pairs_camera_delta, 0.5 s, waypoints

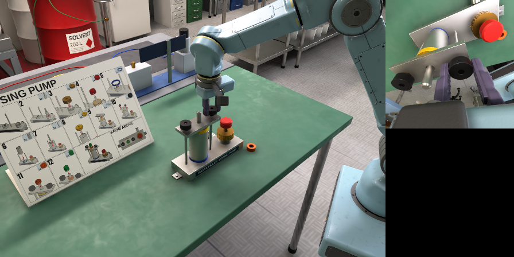R 42 -51 928, 0 80 59, 83 -33 45, 31. Base. Camera 693, 0 -80 -59

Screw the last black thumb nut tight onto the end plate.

position x=-1 y=-9 z=+14 rotation rx=-0.2 ry=+52.9 rz=+39.1 grip=-9 | base forward=+0 left=+0 turn_left=+0.0
